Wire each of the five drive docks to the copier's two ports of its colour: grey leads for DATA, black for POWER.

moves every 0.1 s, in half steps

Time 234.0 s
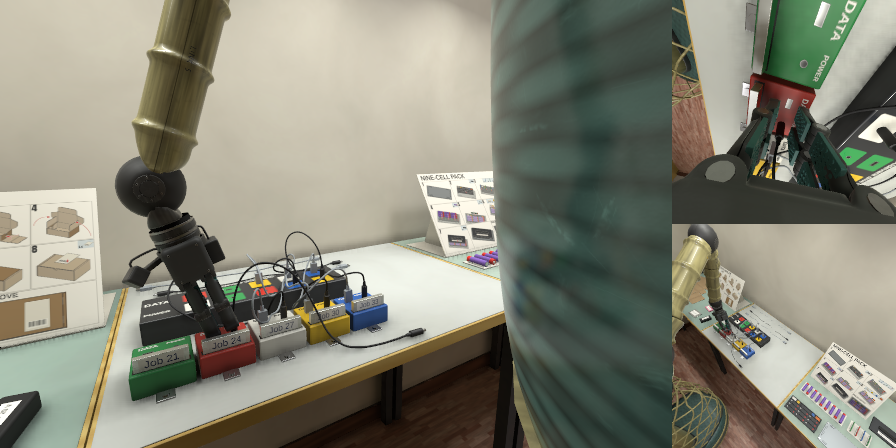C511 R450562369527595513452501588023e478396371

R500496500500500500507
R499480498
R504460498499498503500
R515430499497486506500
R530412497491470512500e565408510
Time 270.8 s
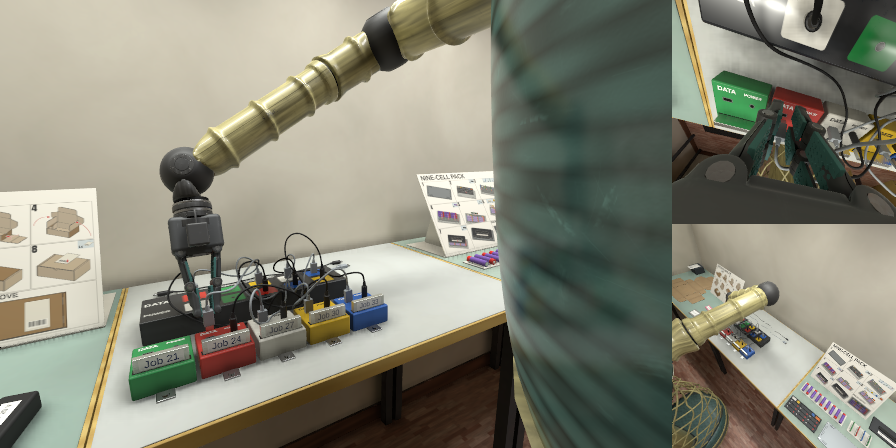C511 R444557373517594469588500548015e527439430

hold
R500500500
R500504500
R499508498
R499510498
R499510498
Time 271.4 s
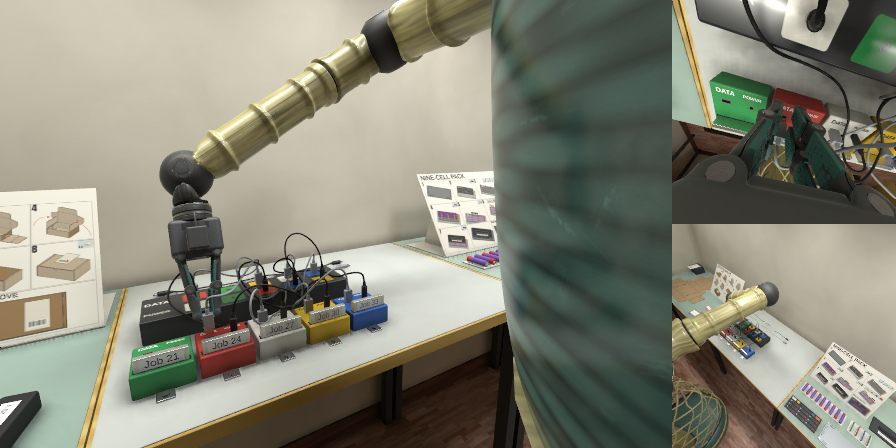C511 R444559373517594469588500548015e527440430

R500510500
R500508500501500502500
R502506499
R504502500
R505502502
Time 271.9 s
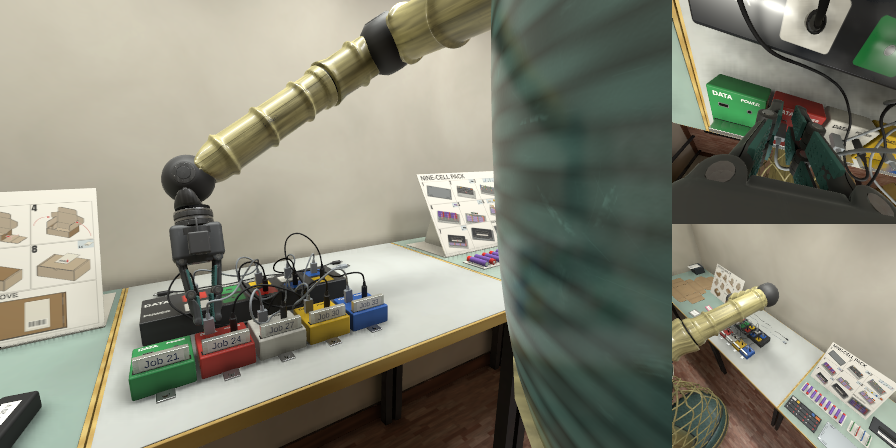C511 R444561373516594470588500548015e527441430

hold
R502504499
R499506498
R499510498
R502514499500500500500
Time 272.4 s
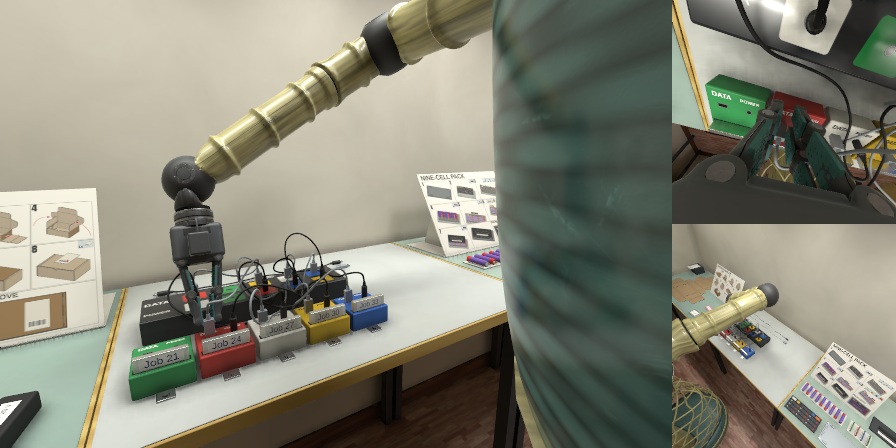C511 R444561374517594469588500548015e526441430

R502514499
R502518499
R502520499
R504522498
R504520498
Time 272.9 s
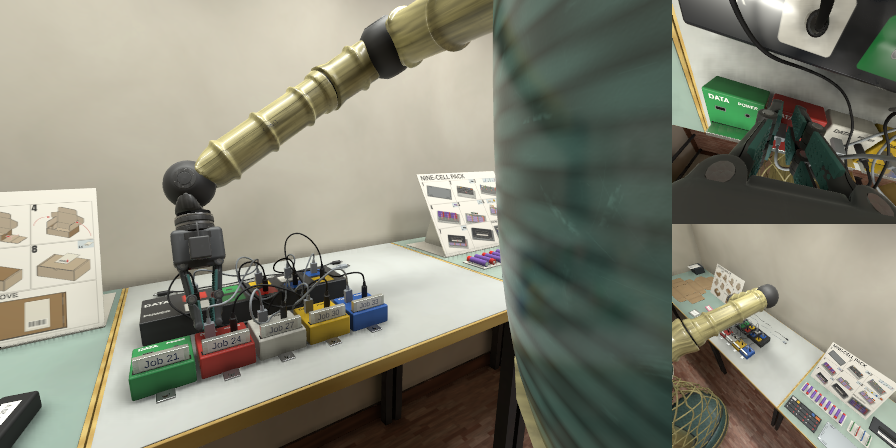C511 R444563374517593468588501548015e526443430

R504522498
R504528498
R504530498
R498500501500500500500
hold
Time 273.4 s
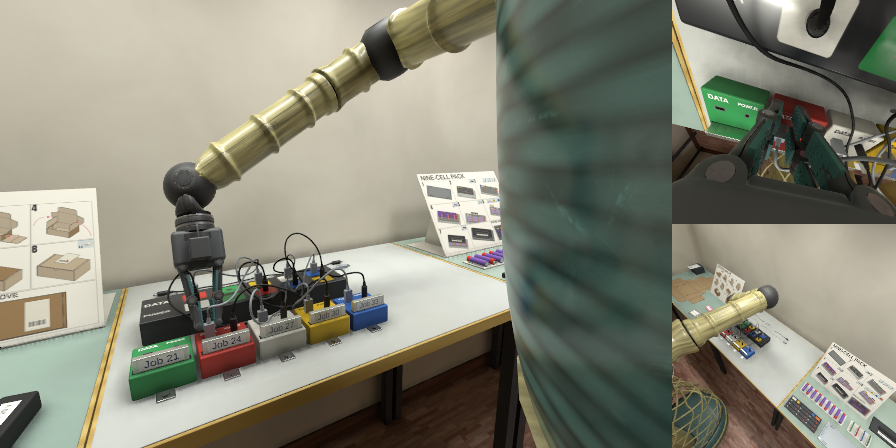C511 R444563374517593467588501548015e527444430

hold
hold
hold
hold
hold
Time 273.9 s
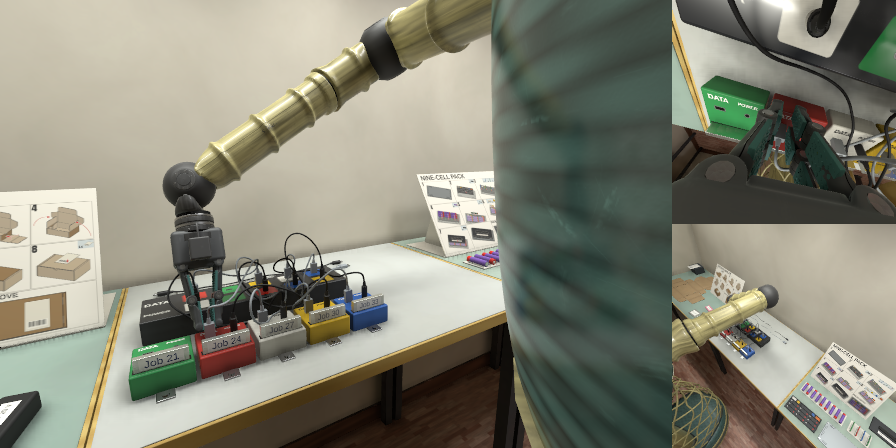C511 R444563373517593467588501548015e526443430

hold
hold
R498498501501500502512
hold
hold
hold
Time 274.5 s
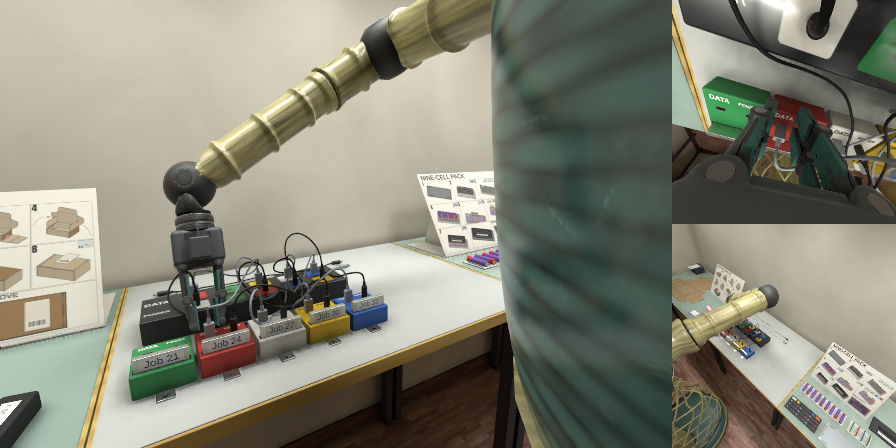C511 R444563374517593468588501548027e527443430

R500492500500500500503
R500478500
R498450501502500499500
R496420505503498501500
R486396512509490504500
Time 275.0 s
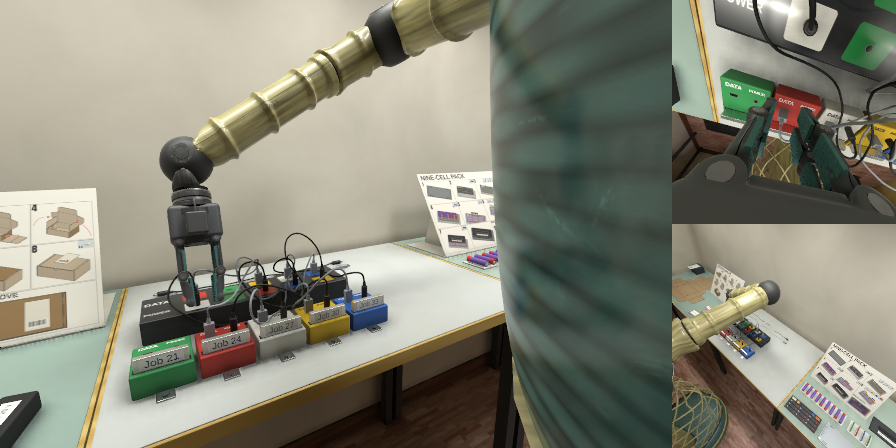C511 R444553374516594469587501549030e529436430

R477386521516482509500
R463394536526470518500
R450416550533460528500
R441446559537454535500
R439472563538450541500e511462494
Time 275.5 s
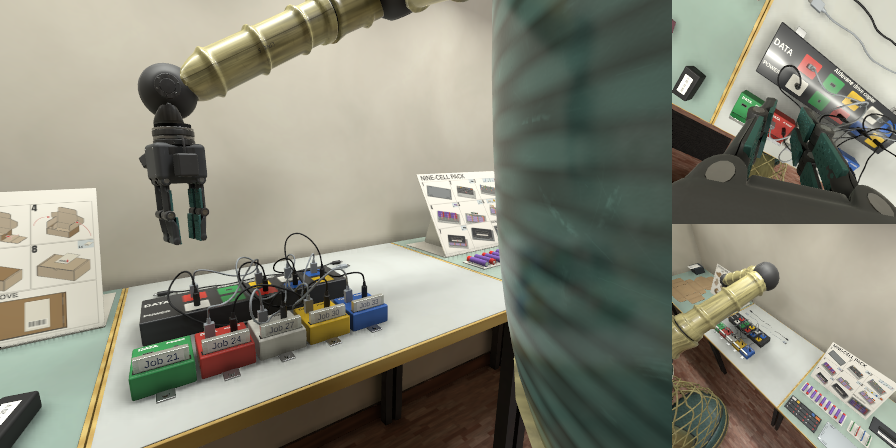C511 R433529385502600496569502572030e530415427

R440486565535448547500e526484506
R442492565529448550500e544500519
R448494567524448553500e561518528
R450496568519448556500e575540537
R451498570514448559500
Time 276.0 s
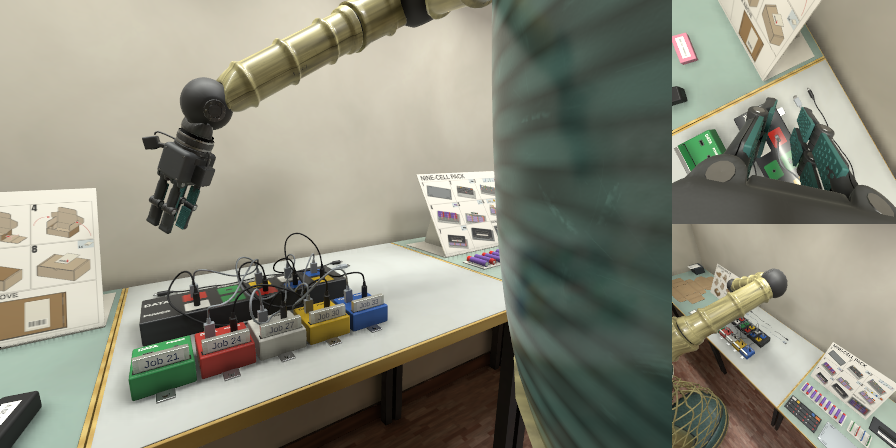C511 R416525405450586510522501598030e542417432

R451498574507448560500
R458502569502452554500e566572530
R465504558498462547500e533538514
R470506550497468540500
R469518548495468537500
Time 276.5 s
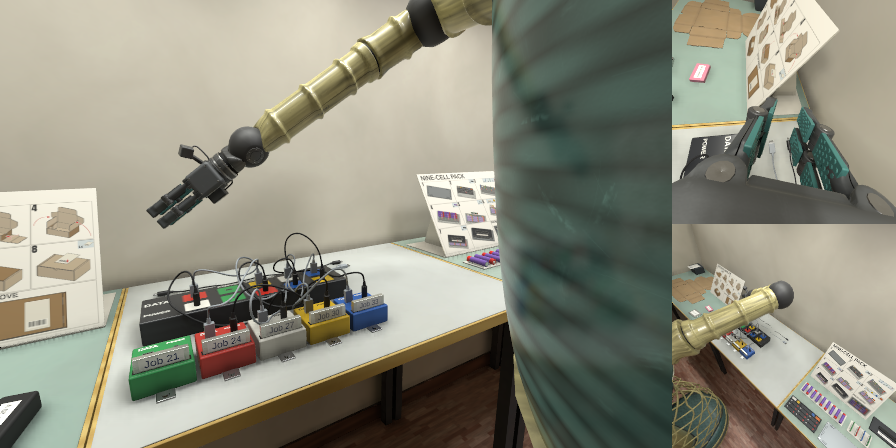C511 R407526420421559487486502599030e551425436

R468542554493468538500e439526488
R471578552491470534500e442592497
R479608545490474528500
R483616532491480521500
R488618516494488515500
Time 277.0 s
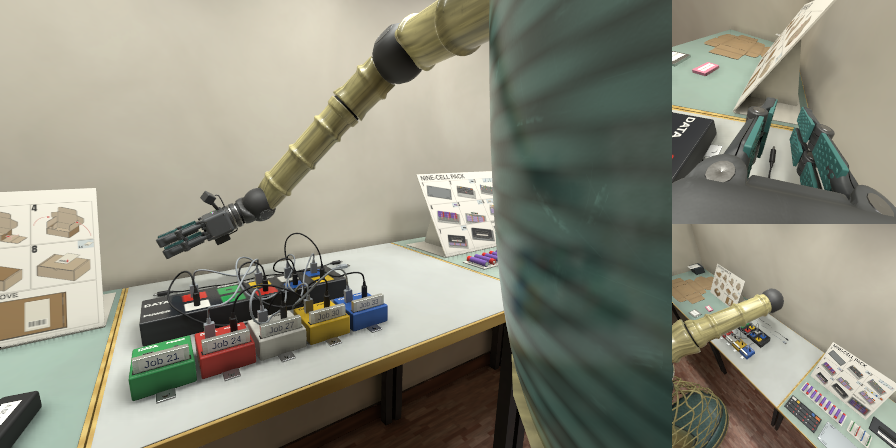C511 R401547432414535461459502591030e534444433

R492606507498496508500
R498588501
R500564500
R502540499
R499518498
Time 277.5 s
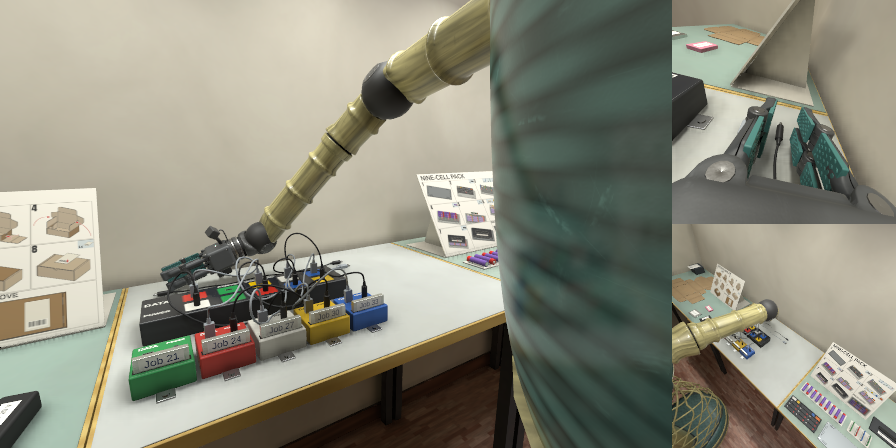C511 R400568433414531459457501590030e528463429

R499506498
R500500500500500500500
R500500500
hold
R497502499
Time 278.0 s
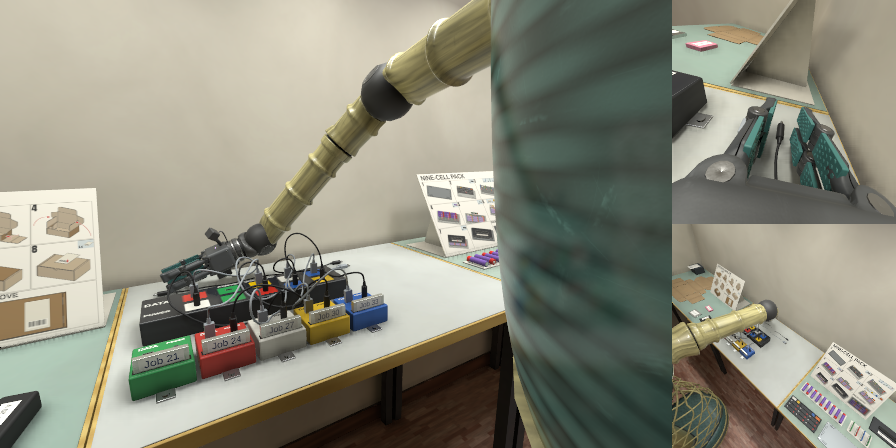C511 R400568433414531459457501590030e528464429

R496504500
R495508498500498500500
R495508498
R495508498501498502491
R495508498
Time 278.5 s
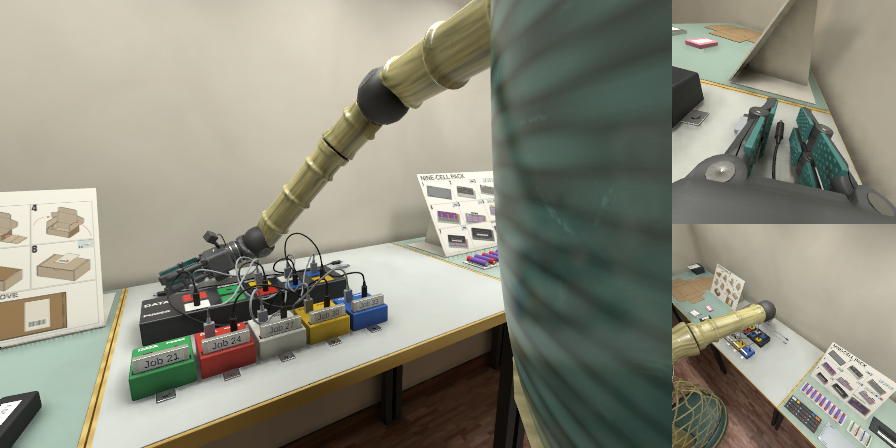C511 R398570433415530458456501590022e526466428

R495508498
R494506497
R494506497
R502500499
hold
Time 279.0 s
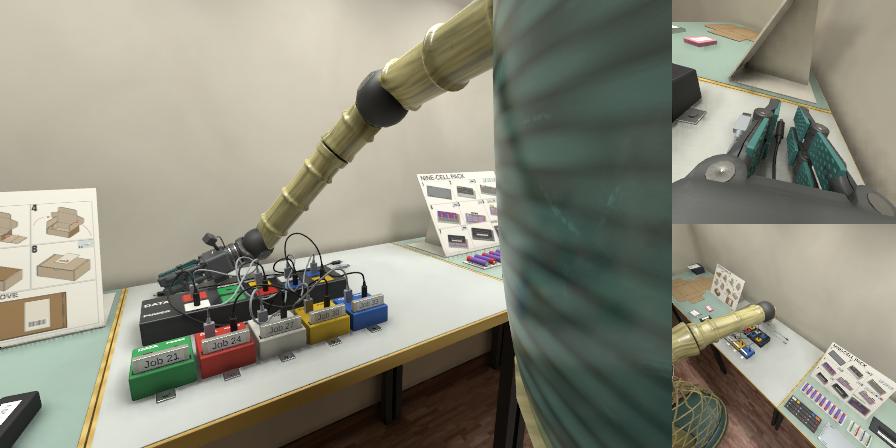C511 R398571433414530458456500590021e525468427

hold
hold
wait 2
R499498498
R499498498499500498479
hold
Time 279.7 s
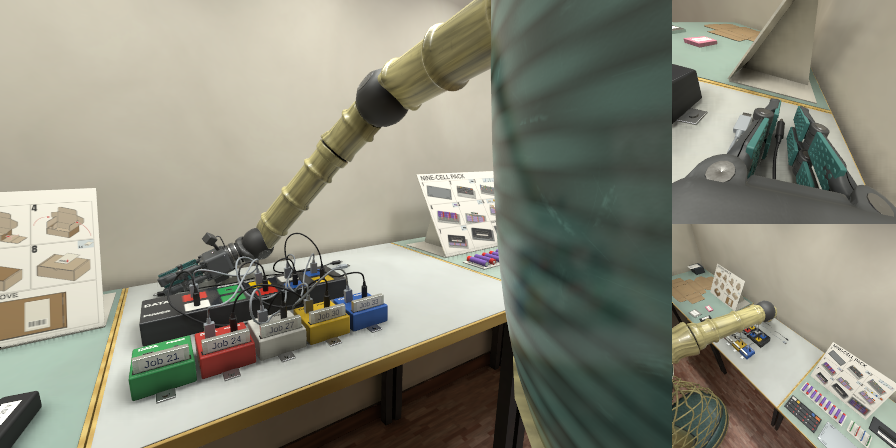C511 R398571433415531458456501590016e525468427

hold
hold
R500498500
R500490500
R500478500
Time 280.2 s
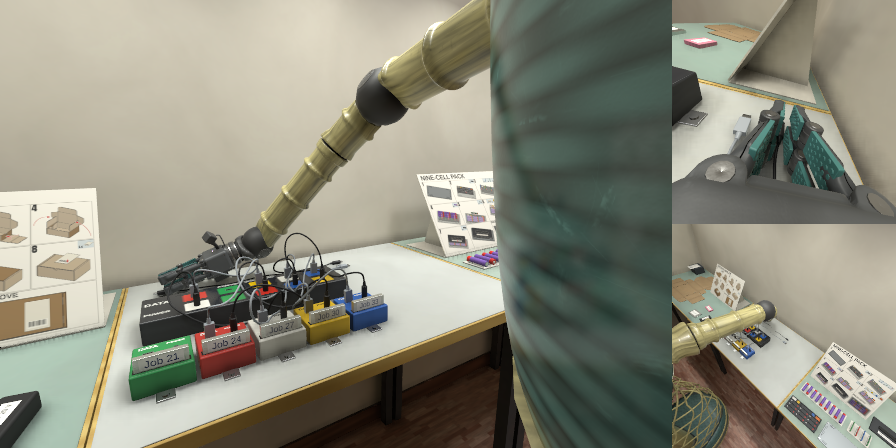C511 R398570433415531458456501590011e525467428

R500460500
R500452500
R500466500
R499488498
hold
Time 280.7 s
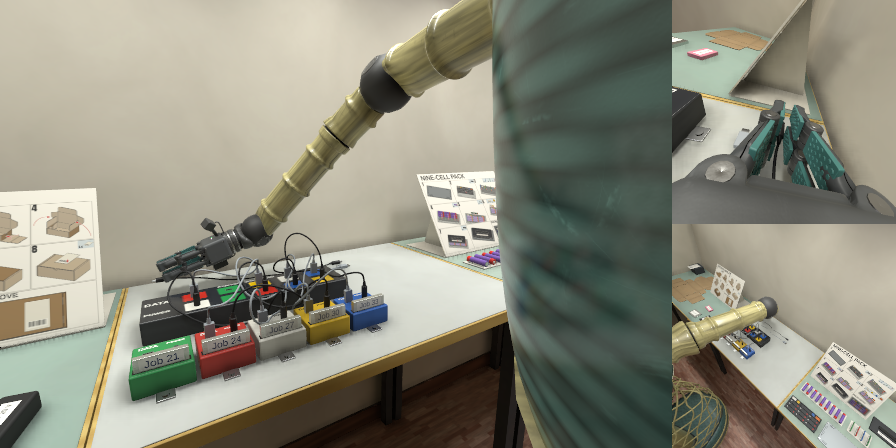C511 R398562433415531458456501590011e527460429

hold
hold
R501484497
R499464498
R502430499502498499500
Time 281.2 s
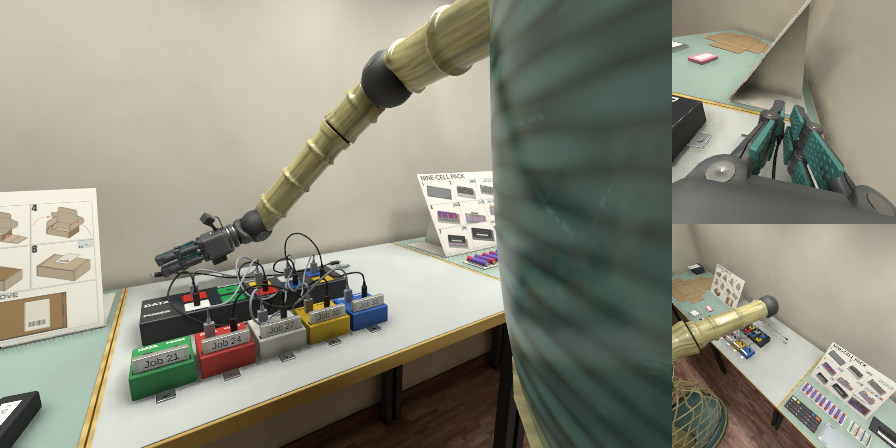C511 R397557433415531458456501590011e528457430

R505400497503492496500
R510380493508480489500e502382499
R516378482511466483500
R522396474519452476500
R532420467527438470500
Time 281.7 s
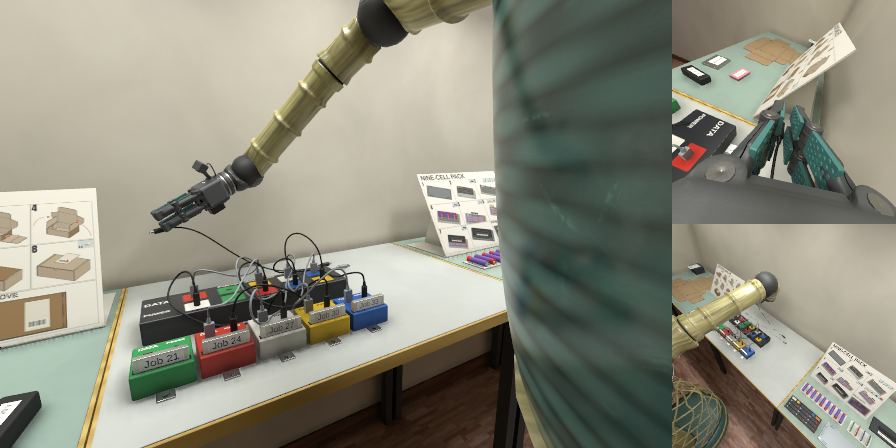C511 R402529429434547441433499574011e525427428

R538454461533432468500
R541480462538430473500
R546498459540428478500
R548502458542430482500
R551504456545430487500
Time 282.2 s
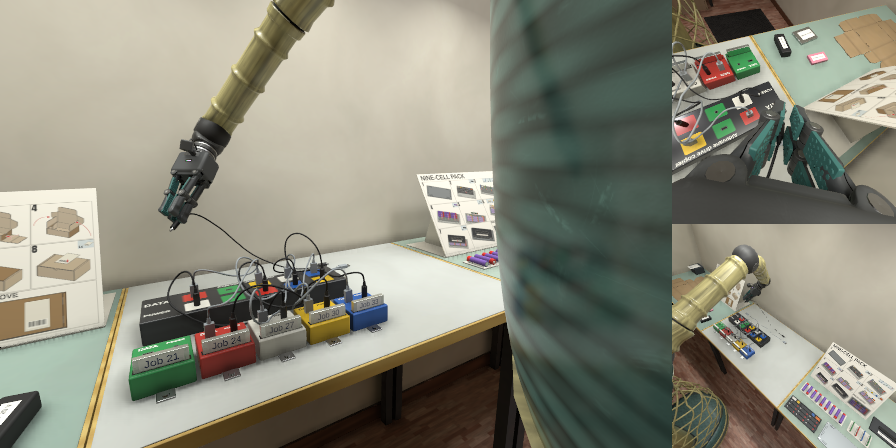C511 R414525418487578439402499520010e506407410

R556504456546430493500
R558504460547430499500
R561504462546430505500
R565506465544430510500
R565506465543430516500
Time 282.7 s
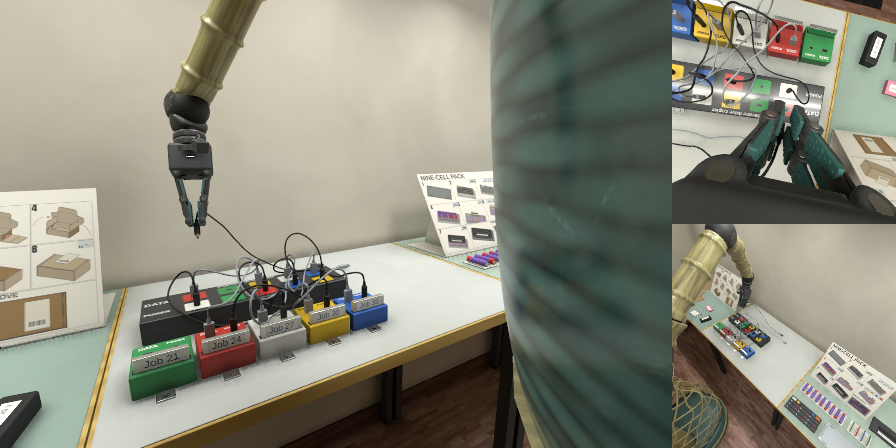C511 R430527408510597477410499457010e498385390

R565506469539430522500
R565508474537432526500
R565522478532432530500
R563538482527434533500
R555566484520440532500
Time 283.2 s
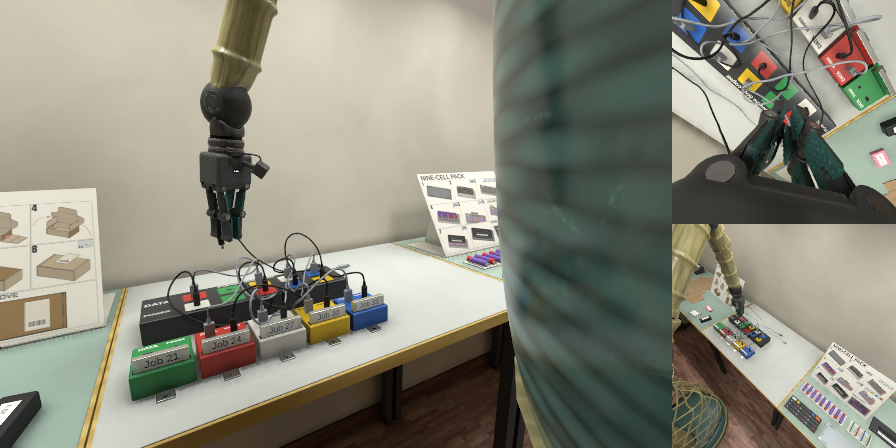C511 R447533401486599507453500412010e502368377

R543590488513450529500
R527594490507468521500
R512578496503486510500
R504554498
R500530500
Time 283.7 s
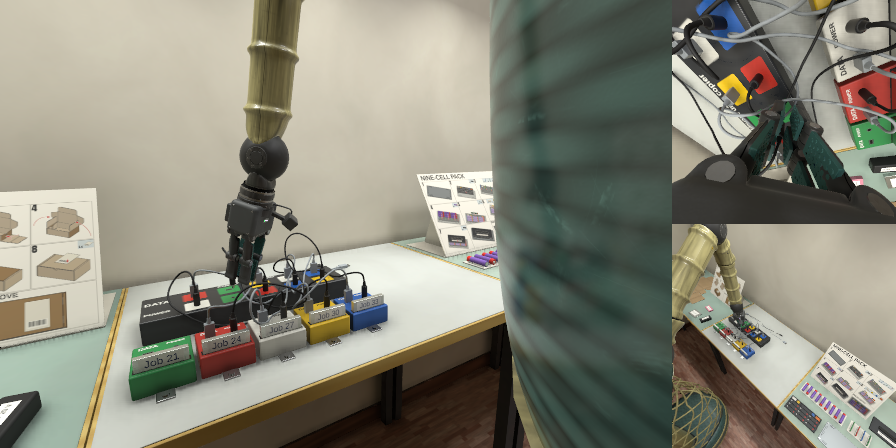C511 R452553400473596508472500404010e494381381

R499512498500500500500
hold
hold
R500500500
hold
R500504500
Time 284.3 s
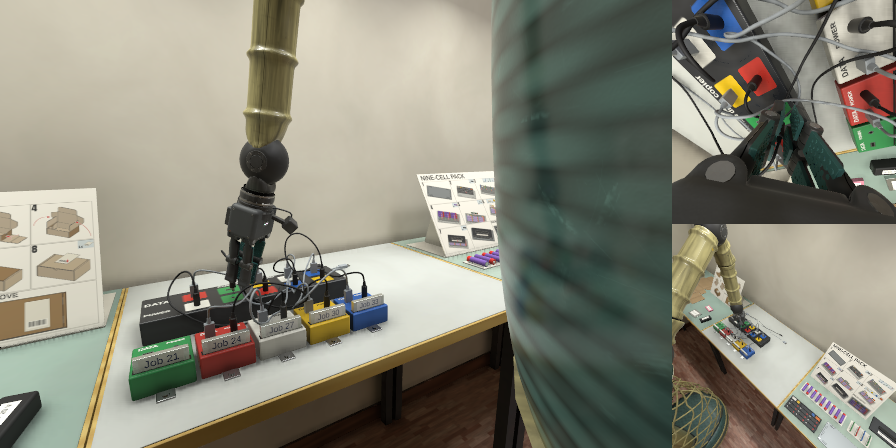C511 R452554399472596508472499404010e493382382

R500508500
R497510499501500502500
R497510499
R500510500
R500510500
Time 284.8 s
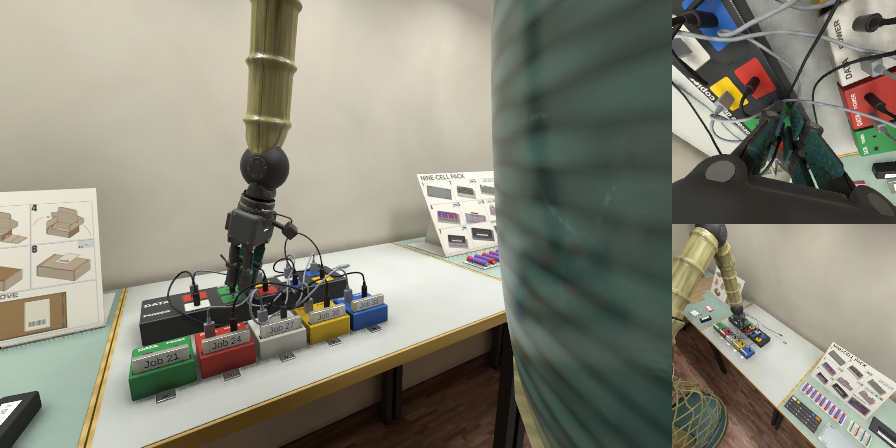C511 R452557399472596508472500404010e491385381

R500512500
R502512499
R502512499
R502516499
R502518499
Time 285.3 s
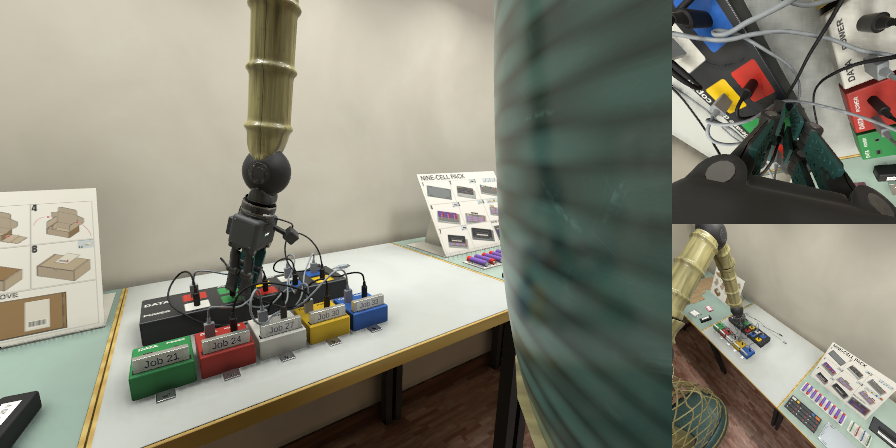C511 R452559399471595508472500404010e489387381

R502520499
R504524498
R504526498
R504524498
R504528498
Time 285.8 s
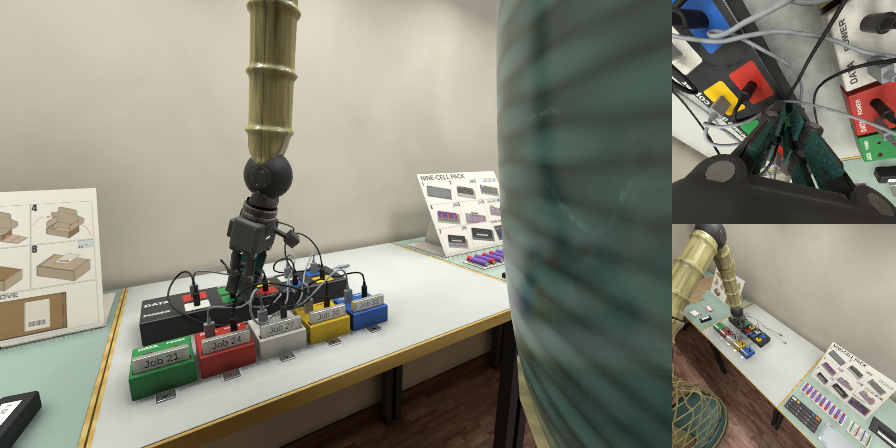C511 R452560399469595509472500404010e488388381

R500502500499500498500
R502502499498500496500
hold
R502502499
hold
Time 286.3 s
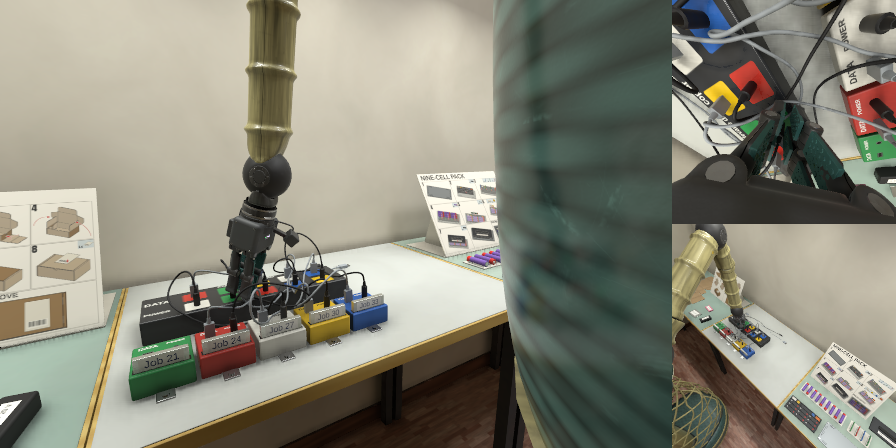C511 R452560399471595509472500404010e489388381

hold
R504502498498500496500
R504500498
hold
hold
R500500500500500500500
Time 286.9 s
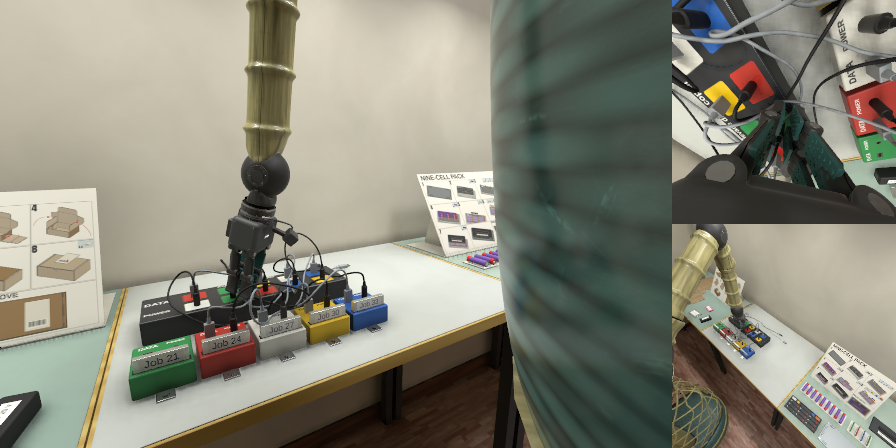C511 R452560399472596508472500404010e489387381

hold
hold
hold
R500500500500500500513
hold
hold
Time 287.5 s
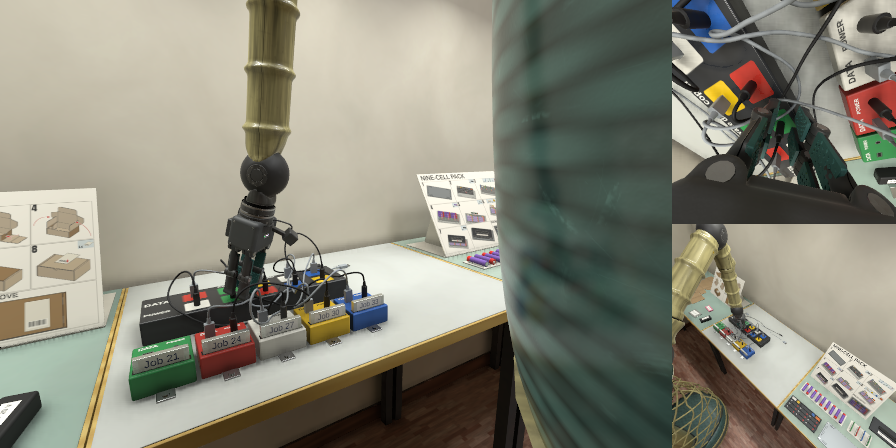C511 R452560399472596508472500404023e489387381

hold
R502496499500500500507
R504480498
R505458504499498498500
R510428519497494490500
